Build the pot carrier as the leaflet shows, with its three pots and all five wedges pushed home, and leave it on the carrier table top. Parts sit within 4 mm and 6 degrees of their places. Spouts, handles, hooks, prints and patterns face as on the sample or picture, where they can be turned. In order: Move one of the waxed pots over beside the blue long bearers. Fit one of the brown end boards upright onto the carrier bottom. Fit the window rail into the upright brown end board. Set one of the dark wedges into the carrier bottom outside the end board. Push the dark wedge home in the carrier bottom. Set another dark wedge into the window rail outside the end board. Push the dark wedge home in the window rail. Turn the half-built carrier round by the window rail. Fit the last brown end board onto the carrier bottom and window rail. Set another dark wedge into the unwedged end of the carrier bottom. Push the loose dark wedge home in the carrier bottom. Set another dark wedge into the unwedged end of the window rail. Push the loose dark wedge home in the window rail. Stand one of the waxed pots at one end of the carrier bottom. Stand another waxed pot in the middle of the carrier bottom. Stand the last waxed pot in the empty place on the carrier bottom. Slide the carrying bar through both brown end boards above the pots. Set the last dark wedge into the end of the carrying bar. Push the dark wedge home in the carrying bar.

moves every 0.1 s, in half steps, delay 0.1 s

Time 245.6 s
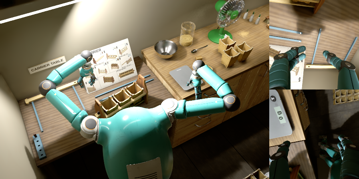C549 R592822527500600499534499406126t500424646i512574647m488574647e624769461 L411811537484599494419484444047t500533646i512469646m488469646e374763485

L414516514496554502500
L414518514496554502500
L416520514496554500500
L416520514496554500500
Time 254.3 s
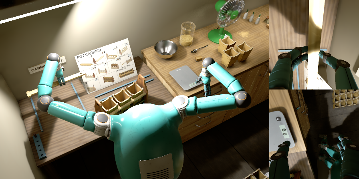C549 R609822533501600499534499406126t500424646i512574647m488574647e639768467 L370812547491598516453482587024t500520645i512478646m488478646e374772465

B503465499
B504463499
B504462499
B503462499
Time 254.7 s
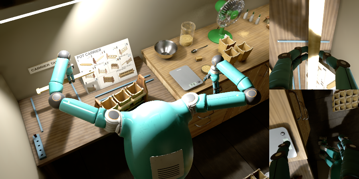C549 R624822538500600499534499406126t500424646i512574647m488574647e654768472 L385812553491598516454482587024t500520645i512478646m488478646e389772471

B503463499
B503463499
B504464499
B504466500
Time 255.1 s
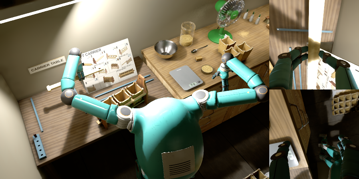C549 R640822543500600499533499406126t500424646i512574647m488574647e670768477 L401812559491598516454482587024t500520645i512478646m488478646e404772477

B503468500
B502470499
B502473499
B502476499
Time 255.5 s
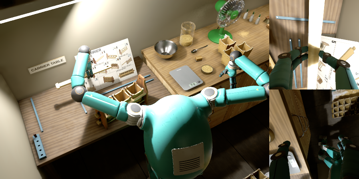C549 R653822548500600499533499406126t500424646i512574647m488574647e683768482 L414812564491598516454482587024t500520645i512478646m488478646e418772482

B502479500
B502483500
B502487500
B501491500
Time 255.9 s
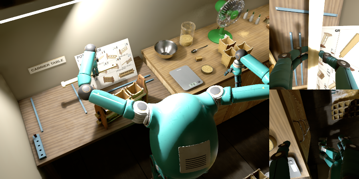C549 R661822551500600499533499406126t500424646i512574647m488574647e692768485 L422812567491598516454482587024t500520645i512478646m488478646e427772485

hold
hold
hold
hold
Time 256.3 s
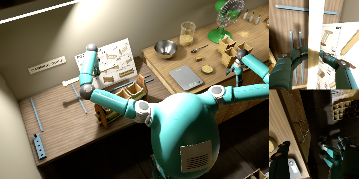C549 R663822551500600499533499406126t500424646i512574647m488574647e694768486 L423812567491598516454482587024t500520645i512478646m488478646e429772486

hold
hold
hold
hold
L508488502500490500500
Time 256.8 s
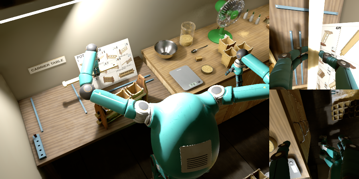C549 R663822552500600499533499406126t500424646i512574647m488574647e694768485 L423812567491598516454482587024t500520645i512478646m488478646e429772486

L518474504500480500500
L534460509500472500500
L548450511500466500500
L558446513498464500500
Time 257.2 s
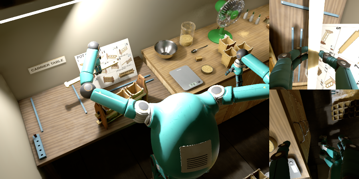C549 R663822552500600499533499406126t500424646i512574647m488574647e694768486 L427807568490598515443482580024t500520645i512478646m488478646e430771488

L560448512498464498500
L560452514500464498500
L560456512500462498500e525476537
L560460510498462498500t500480492i500518493e529466531
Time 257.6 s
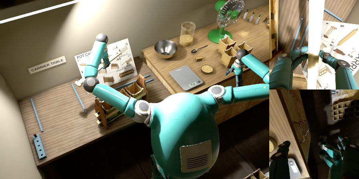C549 R663822552500600499533499406126t500424646i512574647m488574647e694768486 L440796571488599511423483562024t500520645i512478646m488478646e434767497

L560464510498464498500e533456527
L560468512500464500500e535454523
L560472510500462500500e537454523
L560478510498462498500e539456521
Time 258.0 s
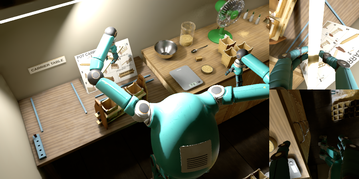C549 R663822552501600499533499406126t500424646i512574647m488574647e694768486 L454788573487599507409485538024t500520645i512478646m488478646e441758503

L558480511500464498500e537464523
L558484509500464498500
L556488509498464498500
L556490509498464498500
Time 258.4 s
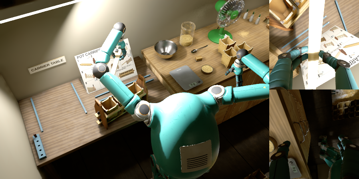C549 R663822552500600499533499406126t500424646i512574647m488574647e694768486 L467784575487599503402487512024t500520645i512478646m488478646e449751508

L556492509498462498500
L556496507498462498500
L554500507498464498500
L552502507500464500500e530488519
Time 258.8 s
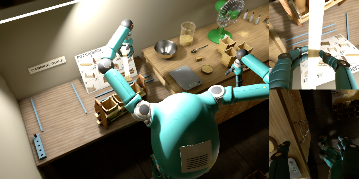C549 R663822552500600499533499406126t500424646i512574647m488574647e694768486 L479782576489599498402488484024t500520645i512478646m488478646e456749514

L554502507500464500500e532488519
L554504507498464498500e532490519
L552508507498462498500e531494521
L550510505498462500500
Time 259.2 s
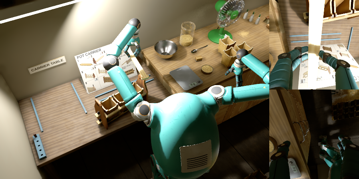C549 R663822551500600499533499406126t500424646i512574647m488574647e694768486 L491783578491599494410489458024t500520645i512478646m488478646e463747518

L550512505498464500500
L550514507498464500500
L550514505498464498500
L550516505498464500500
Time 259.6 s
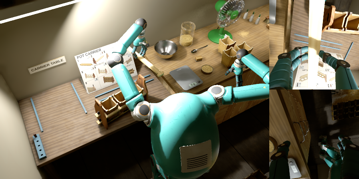C549 R663822552500600499533499406126t500424646i512574647m488574647e694768486 L502785579493599491425489435024t500520645i512478646m488478646e469746523

L550516505498464500500
L550518505498462500500e528498513
L548518503498462500500e526496511
L548518503500464500500e526498513
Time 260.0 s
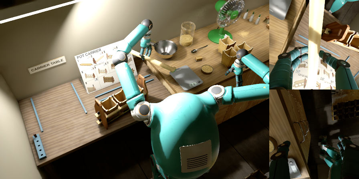C549 R663822552500600499533499406126t500424646i512574647m488574647e694768486 L513789579497599487446488417024t500520645i512478646m488478646e475747526

L548520503500464500500e524500511
L548520503498464500500
L548518503498464502500
L548520503498464502500
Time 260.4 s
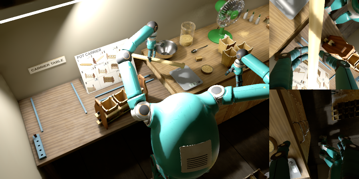C549 R663822552500600499533499406126t500424646i512574647m488574647e694768486 L524793580500599486471487405024t500520645i512478646m488478646e481747529

L546518503498462500500
L544516503498462500500
L544518503500464502500
L546516501500464502500
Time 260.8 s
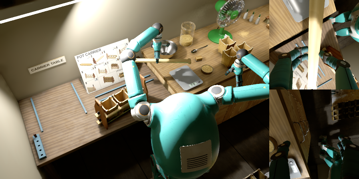C549 R663822552500600499533499406126t500424646i512574647m488574647e694768486 L534797581504599485498485401024t500520645i512478646m488478646e487748531

L546514501500464502500
L544512501500464502500
L540510501498464502500
L538508499498464502500
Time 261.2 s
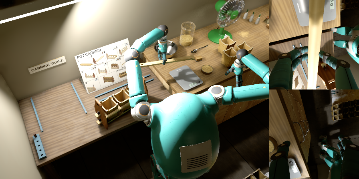C549 R663822552500600499533499406126t500424646i512574647m488574647e694768485 L544801581506599486525485404024t500520645i512478646m488478646e492748533

L534508499500464502500
L526506497500466502500
L516504496500472502500
L502506492500480500500e486500498
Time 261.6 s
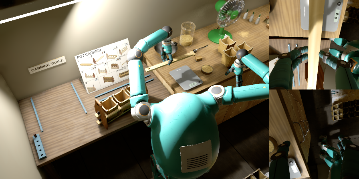C549 R663822552500600499533499406126t500424646i512574647m488574647e694768486 L552803581509599487550484415024t500520645i512478646m488478646e497748533

L490510488500486500500e472504499
L482514486500492500500t500481493i500519492m500519493
L482514484
L488506490
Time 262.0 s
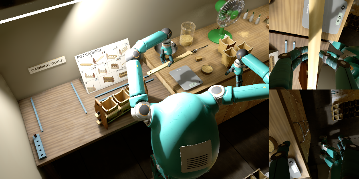C549 R663822552500600499533499406126t500424646i512574647m488574647e694768485 L550805578510599487559484421024t500520645i512479646m488478646e492748533

hold
hold
hold
L500500500
hold
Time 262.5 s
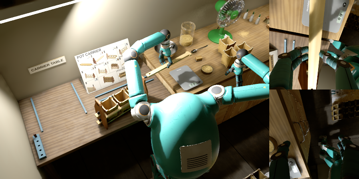C549 R663822552500600499533499406126t500424646i512574647m488574647e694768486 L549806577510599487559484421025t500521645i512479645m488479646e490748532

L490504498506498502500
L478506495510498502500
L474504491510498502500
L474504489
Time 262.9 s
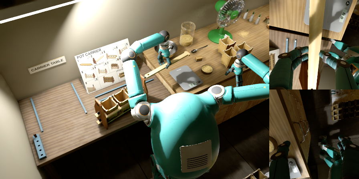C549 R663822552500600499533499406126t500424646i512574647m488574647e694768486 L546806576509599492560488421025t500521645i512479645m488479646e487747531

L478502487
L482500488
L486498490t500479492i500517494
L490500490
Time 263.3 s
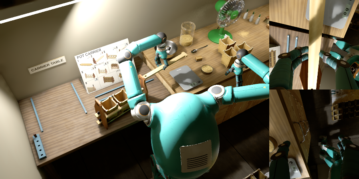C549 R663822552500600499533499406126t500424646i512574647m488574647e694768485 L541807574509599494561490421025t500521645i512479645m488479646e481746528

L490500492
L492500492
hold
hold
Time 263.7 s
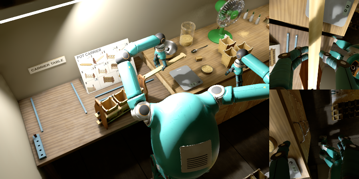C549 R663822552500600499533499406126t500424646i512574647m488574647e694768485 L539807572508599494561490421025t500521645i512479646m488479646e479745527

hold
hold
L482498486502500500500
L463498473
L453498465e455490467
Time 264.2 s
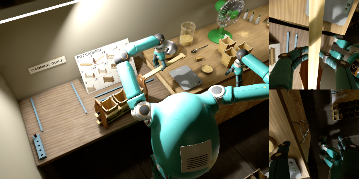C549 R663822552500600499533499406126t500424646i512574647m488574647e694768485 L537807570508599494561490421025t500521645i512479646m488479646e477745526

L451500461e453490463
L451500461e451494461
L451498461
L449500461
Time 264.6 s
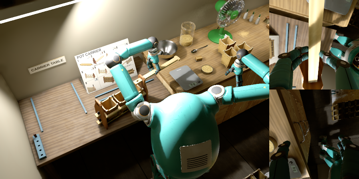C549 R663822552500600499533499406126t500424646i512574647m488574647e694768485 L526807562509599495561491421025t500521645i512479646m488479646e466743518

L451498461
L455500465498500502500
L461500471496500504500
L469502479496502506500
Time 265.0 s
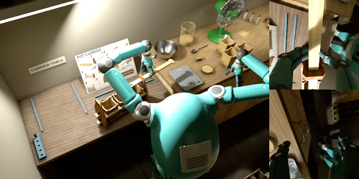C549 R663822551500600499533499406126t500424646i512574647m488574647e694768485 L516807554508600494561490421024t500521645i512479646m488480646e456744510

L478502485496502506500
L488502490496500504500
hold
L498500500
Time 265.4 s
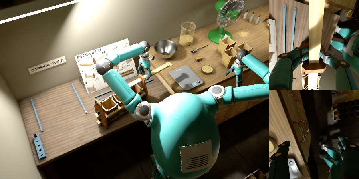C549 R663822552500600499533499406126t500424646i512574647m488574647e694768485 L512807551505600492561490421024t500521645i512479646m488479646e453745507

hold
Lt500484494i500513496m500513496
Lt500494499i500504499m500504499
Lt500501500i500499500m500499500
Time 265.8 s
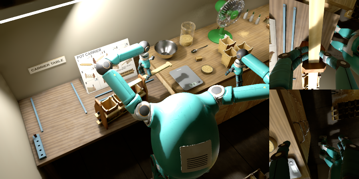C549 R663822552500600499533499406126t500424646i512574647m488574647e694768485 L512807551505600491561490421025t500521645i512479646m488479646e453745507

Lt500502500i500498500m500498500
Lt500503500i500497500m500497500
Lt500503500i500496500m500496500
Lt500510499i500491500m500492500
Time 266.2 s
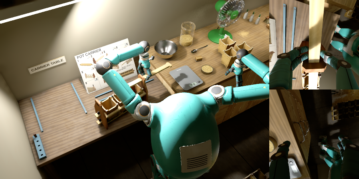C549 R663822552500600499533499406126t500424646i512574647m488574647e694768486 L512807551505600491561490421031t500525646i512477646m488477646e453745507

Li500493500m500493500
Lt500506499m500494500
Lt500502500i500498500
hold
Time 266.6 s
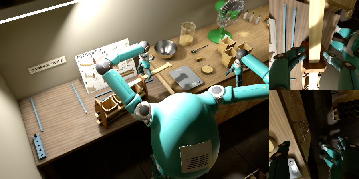C549 R663822552500600499533499406126t500424646i512574647m488574647e694768486 L512807551505600491561490421047t500533645i512469646m488469646e453745507

hold
L500496500
L500476500e500500500
L500452500e500498498
L494428496500500502500e504486490
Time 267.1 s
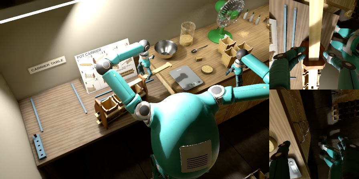C549 R663822552500600499533499406126t500424646i512574647m488574647e694768485 L512804551505600491561490421048t500533645i512469646m488468646e453745507

L484416488502500504500e503476476
L465430469504502508500e483490464
L445456455506502510500e465510459
L441482455506502512500
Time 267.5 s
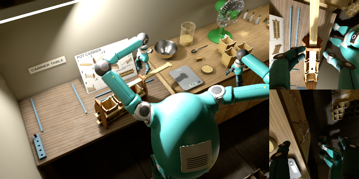C549 R663822552500600499533499406126t500424646i512574647m488574647e694768486 L507788546501600494561495421048t500533645i512469646m488468646e452742503

L451500463504502510500
L471518477502500506500
L488532490
L496534496
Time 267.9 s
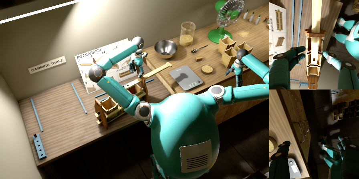C549 R663822551500600499533499406126t500424646i512574647m488574647e694768485 L497790540495600498561501421048t500533645i512469646m488468646e445745494

L498528498
L498516500
hold
hold
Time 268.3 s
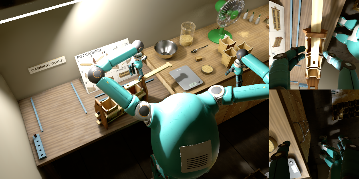C549 R663822552500600499533499406126t500424646i512574647m488574647e694768485 L497794540495600497561501421048t500533645i512469646m488468646e443747494

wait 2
L504510496500500502500
L506522494
L504530496
L498532498
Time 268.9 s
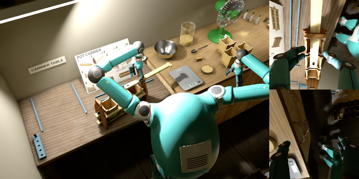C549 R663822552500600499533499406126t500424646i512574647m488574647e694768485 L498797539494600497561501421048t500533645i512469646m488468646e443747495

L498532498
L498528498
L498522498
L498516500
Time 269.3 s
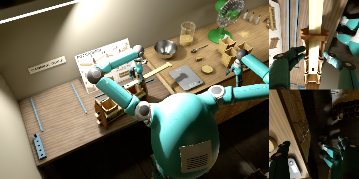C549 R663822552500600499533499406126t500424646i512574647m488574647e694768485 L497803539494600497561501421048t500533645i512469646m488468646e442750495

L500508500
hold
hold
hold
hold
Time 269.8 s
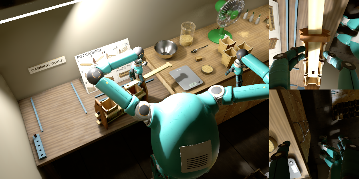C549 R663822552500600499533499406126t500424646i512574647m488574647e694768486 L497806538494600497561501421048t500533645i512469646m488468646e442750495

Lt500495500i500504500m500505500
hold
Lt500495500
Lt500495500i500504500m500504500
Lt500495500i500504500m500504500
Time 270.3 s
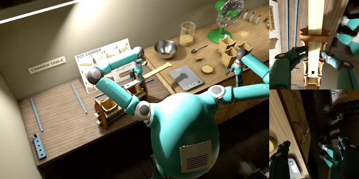C549 R663822552500600499533499406126t500424646i512574647m488574647e694768486 L497806538494600497561501421039t500528645i512472646m488473646e442750495

Lt500495500m500504500
Lt500495500i500504500m500504500
Lt500495500m500504500
Lt500495500i500504500m500504500
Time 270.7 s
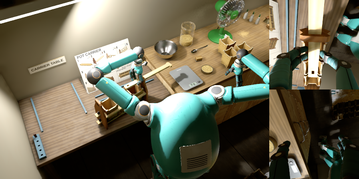C549 R663822552500600499533499406126t500424646i512574647m488574647e694768486 L497806539494600497561501421029t500523645i512477646m488477646e442750495

Lt500499500i500499500m500499500
Lt500492497i500506499m500506498
Lt500483493i500512496m500513496
Lt500477490i500518494m500519494
hold
Lt500477490i500517494m500518494
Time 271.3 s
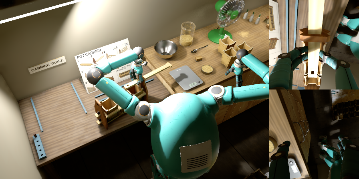C549 R663822552500600499533499406126t500424646i512574647m488574647e694768486 L497806538494600497561501421024t500520645i512479646m488479646e442750495

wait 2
L482504484504500494500t500478490
L461508467508500488500e458524427
L447506455508500490500
L445502455
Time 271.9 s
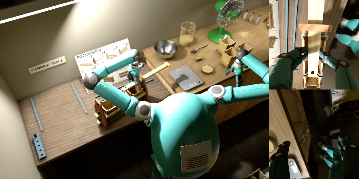C549 R663822552500600499533499406126t500424646i512574647m488574647e694768486 L492807534499600501561501421024t500520645i512479646m488479646e437753488

L447500457
L447500459
L445500457
L445498457
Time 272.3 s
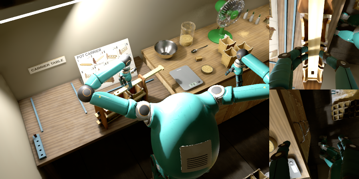C549 R663822552500600499533499406126t500424646i512574647m488574647e694768485 L480807525500600502561502421024t500520645i512479646m488479646e430760472

L447498457
L449500459
L453500463
L459500469
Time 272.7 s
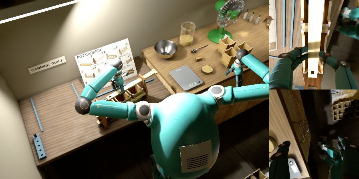C549 R663822552500600499533499406126t500424646i512574647m488574647e694768485 L468807516500600502561502421024t500520645i512479646m488479646e428768458

L467500475498500500500
L478500483
L488500490
L496500498500500500500
